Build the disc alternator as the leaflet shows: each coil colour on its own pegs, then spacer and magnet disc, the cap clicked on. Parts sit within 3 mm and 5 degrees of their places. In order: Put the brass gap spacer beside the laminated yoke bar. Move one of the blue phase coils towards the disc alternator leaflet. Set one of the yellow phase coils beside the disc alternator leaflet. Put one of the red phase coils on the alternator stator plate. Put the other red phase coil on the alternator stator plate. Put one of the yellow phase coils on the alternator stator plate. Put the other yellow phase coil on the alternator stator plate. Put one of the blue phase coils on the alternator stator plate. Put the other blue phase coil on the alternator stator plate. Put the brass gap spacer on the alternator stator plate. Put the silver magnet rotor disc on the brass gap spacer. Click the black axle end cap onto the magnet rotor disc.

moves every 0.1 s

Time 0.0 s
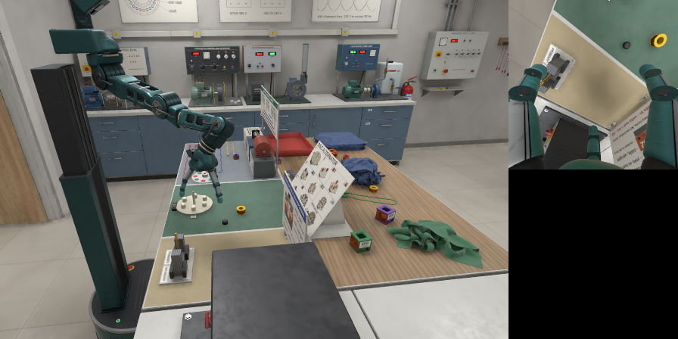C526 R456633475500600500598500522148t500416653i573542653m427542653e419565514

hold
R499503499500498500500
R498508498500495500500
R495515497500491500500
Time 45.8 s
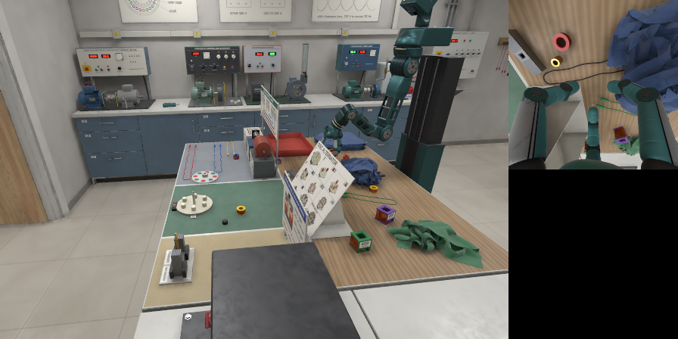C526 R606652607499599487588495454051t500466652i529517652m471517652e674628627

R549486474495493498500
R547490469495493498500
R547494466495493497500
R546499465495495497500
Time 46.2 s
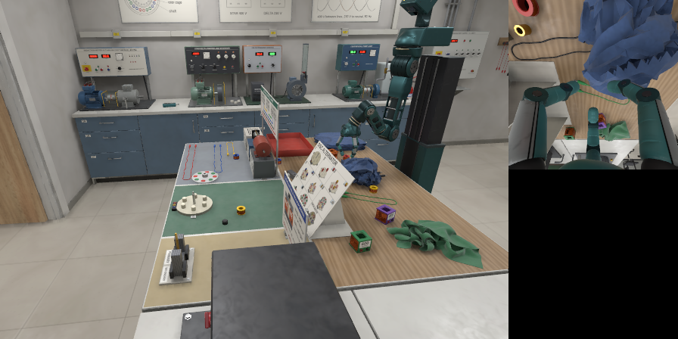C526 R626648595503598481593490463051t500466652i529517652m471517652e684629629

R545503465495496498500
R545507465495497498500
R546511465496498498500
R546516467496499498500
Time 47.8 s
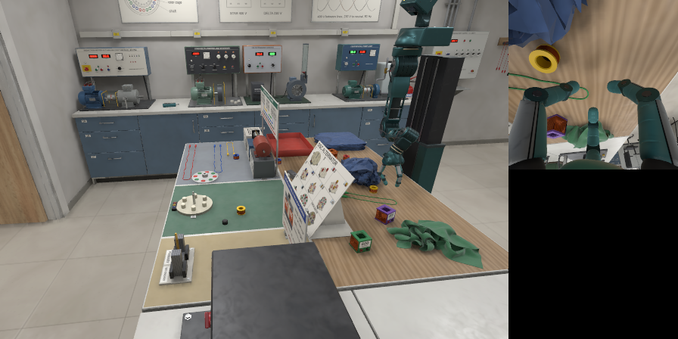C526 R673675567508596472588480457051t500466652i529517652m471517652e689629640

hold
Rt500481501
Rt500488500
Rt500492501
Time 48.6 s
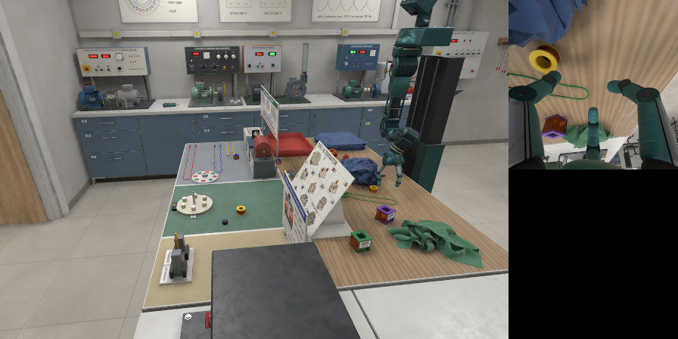C526 R673675567508596472588480457072t500435654i529517652m471517652e689629640

Rt500494500
Rt500495500
Rt500495500
R500501500t500495500
R500505499t500495500
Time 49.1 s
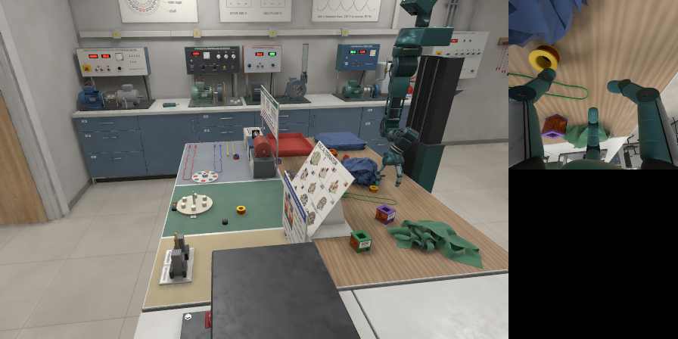C526 R673675567508596472588480457077t500427654i529517652m471517652e689629640

R500509499t500495500
R500509499t500495499
R499507500t500494499
R499505500t500494499
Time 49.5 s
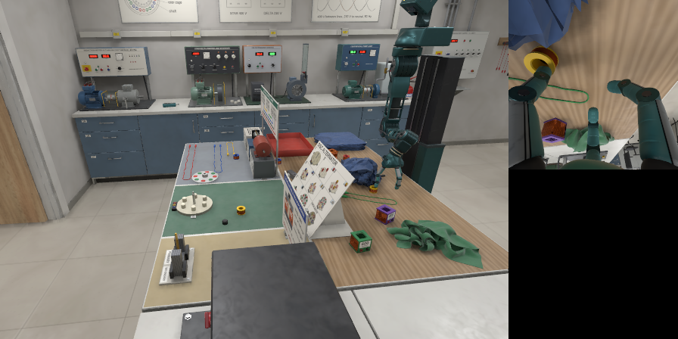C526 R673678567509596472588480457082t500421654i529517652m471517652e689629640

R500503500t500495499
Rt500494498
Rt500494498
hold
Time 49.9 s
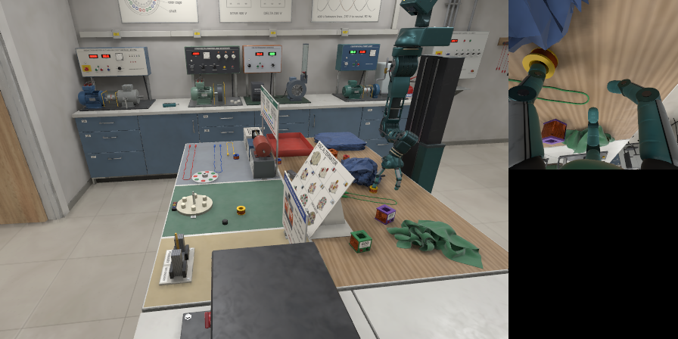C526 R673679567508596472588480457087t500413652i529517652m471517652e689629640

hold
R499503500
R499507499
R500508500
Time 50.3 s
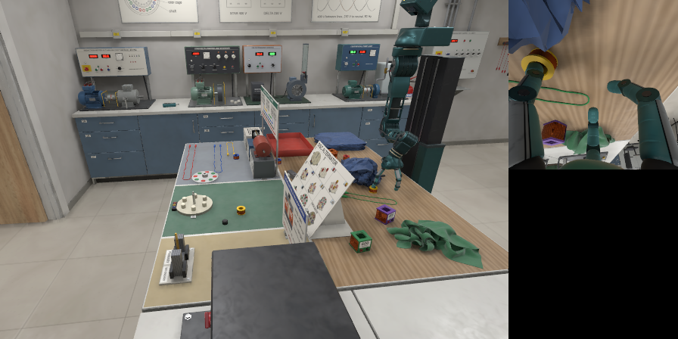C526 R672681567508596472588480457088t500411651i529517652m471517652e689629640

R500506499
R503504499
R507501498
R512499498499500499500
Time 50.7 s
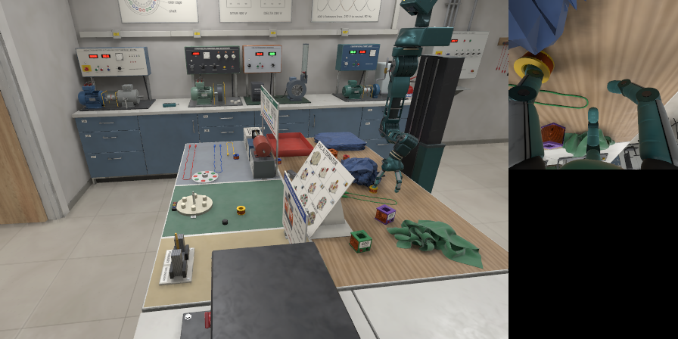C526 R674682566508596472588480457088t500410651i529517652m471517652e689629640

R516499497t500498499
R520499497498499500500t500497499
R521499497497498500500t500496498
R520499498497498499500t500498499
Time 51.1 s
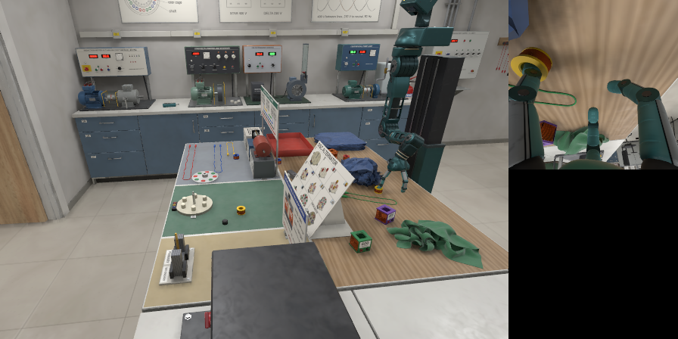C526 R681682565509595469588478458091t500407650i529517652m471517652e688629641

R518499497497498499500
R515500498t500502501
R511499499t500503502
R506495499t500504502
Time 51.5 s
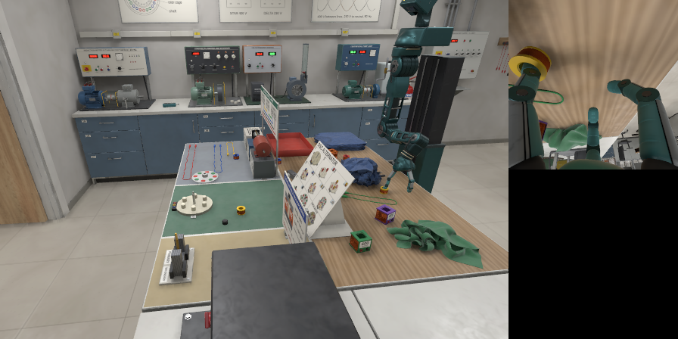C526 R688682564510594467589477460091t500407650i529517652m471517652e687629641

R502490499t500504502
R500485500
R499483500t500501500
R499489500
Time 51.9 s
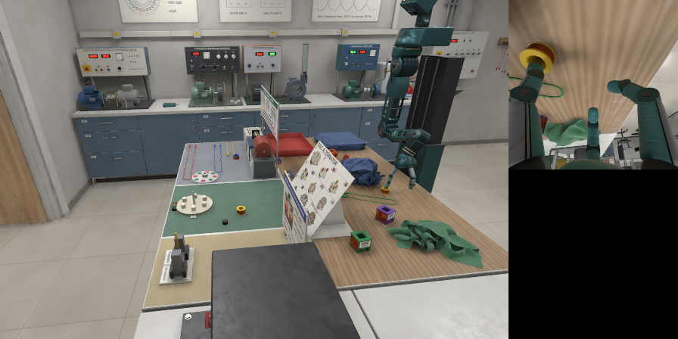C526 R688676564510594467589476461088t500411652i529517652m471517652e687629640

R500496500
hold
hold
R491495498500498501500t500510501
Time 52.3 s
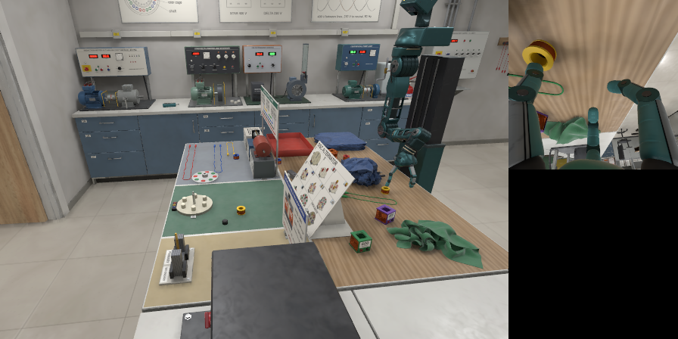C526 R688675564510594467589477461088t500411651i529517652m471517652e687629640

R481490495500496503500t500520501
R470484494500495504500t500523501
R463480495501494504500t500521500
R456476499502494505500t500518500
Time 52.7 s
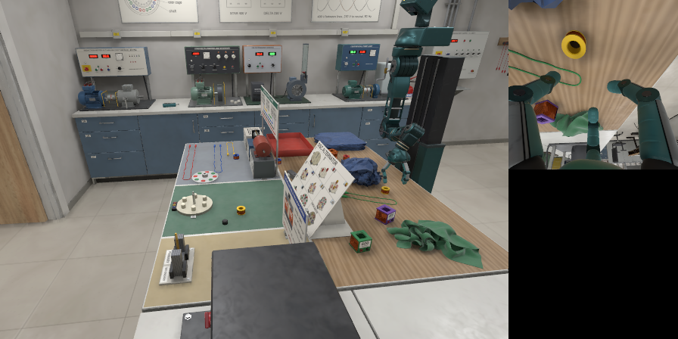C526 R675668562508595469593481468069t500439653i529517652m471517652e688629638

R452474502502495505500t500516500
R451475508503496504500t500513500
R451476513503498503500t500512500
R452478518504499503500t500512500
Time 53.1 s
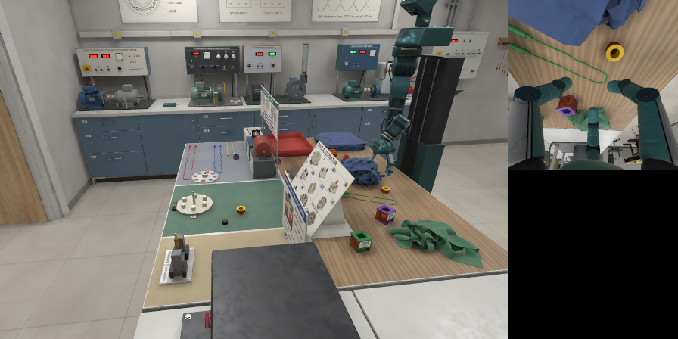C526 R654658566506596473595487472058t500456653i529517652m471517652e688629632

R453478521504500503500t500512500
R454479523504500502500t500504499i493496498m507496498
R455480524503501502500t500502500i500500501m500500501
R454480526503502502500t500502500i501501501m499501501
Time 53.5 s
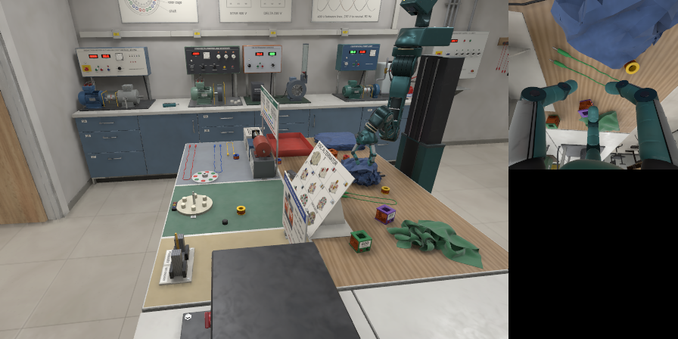C526 R635649575503597477595490471049t500464652i527516652m473515652e684629626

R455481527504502502500i503502501
R456481528504503502500
R456481529503503501500
R456481529503504501500
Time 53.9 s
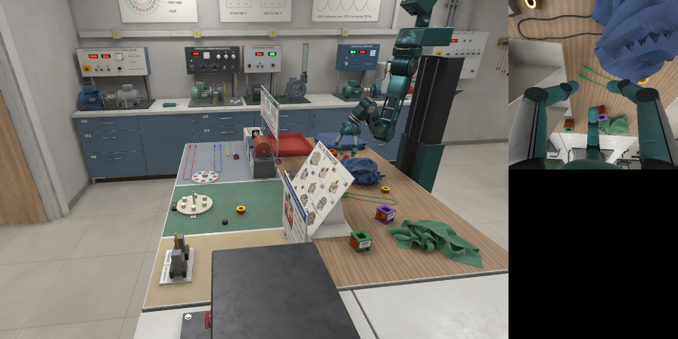C526 R616641587501598481594493467051t500466652i529517653m471517653e674627621

R456481530503504502500
R458481530503504502500
R458480530503504501500
R459479530503505501500
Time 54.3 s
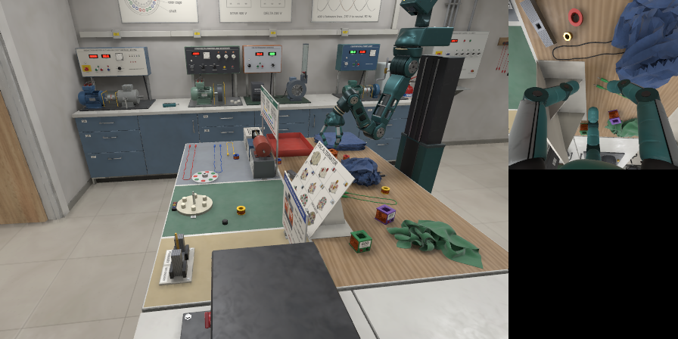C526 R598633600499599485592495462051t500466652i529517653m471517653e659623619

R459478530503505501500
R460477531503505501500
R460475531503505501500
R461474531503506501500
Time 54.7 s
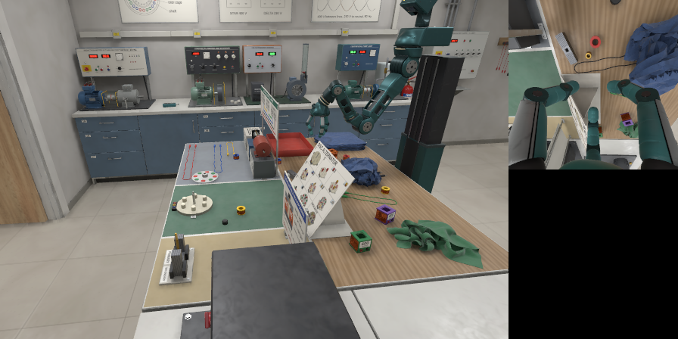C526 R581623612497599489589497455051t500466652i529517653m471517653e643616621

R462473531503507501500
R463473531503507501500
R464473531504507500500
R464473532504508499500
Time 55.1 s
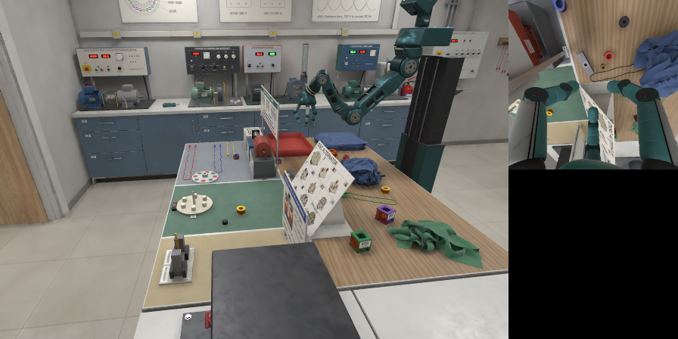C526 R566612626497600494584499446051t500466652i529517653m471517653e628604624

R465474533503509499500
R467476533503510499500
R470479531503511499500
R477484525503510499500
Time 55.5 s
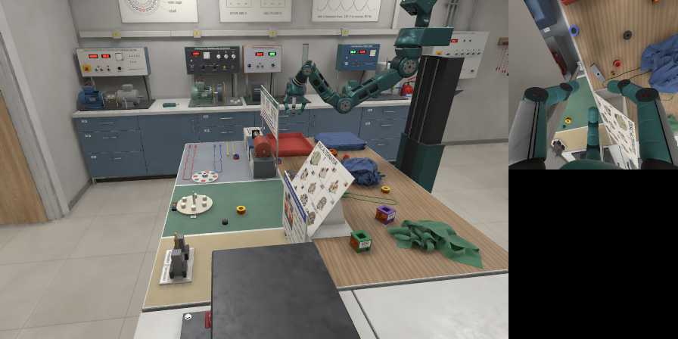C526 R552602639499600498575499434051t500466652i529517653m471517653e616590629

R484489518502507499500
R493495509501504499500
R498498503
hold
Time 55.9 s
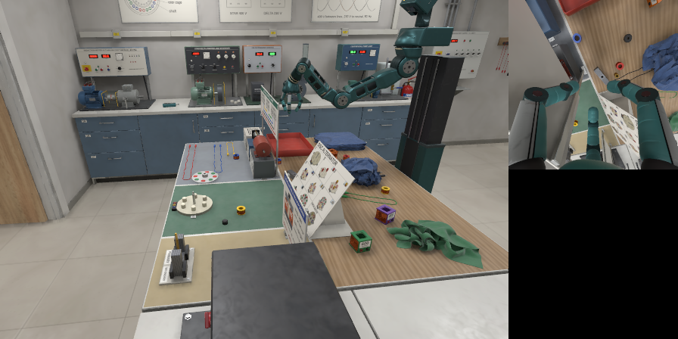C526 R549600642501600499572499430051t500466652i529517653m471517653e613584631

hold
R500501500
R500504500e501505499
R500509500e500510499
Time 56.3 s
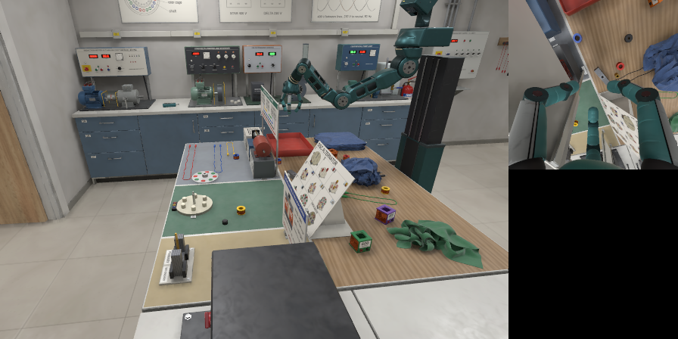C526 R549602642500600500572500430051t500466652i529517653m471517653e613585631

R500514500e500515499
R500517500e500518499
R500521500e501521499
R500526500e502524499
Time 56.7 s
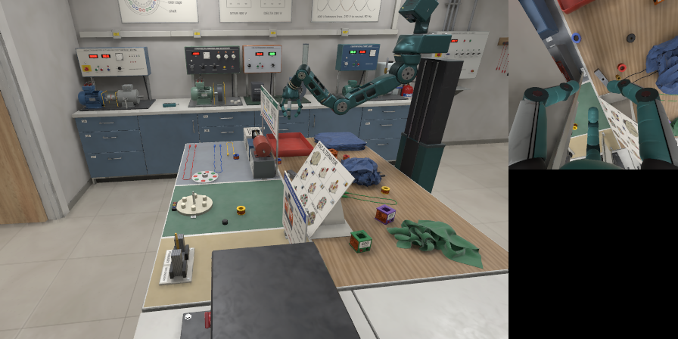C526 R549610642500600500572500430051t500466652i529517653m471517653e613592631

R500526500e502525499
R500525500e501524499
R500522500e500523499
R500523500e500523499
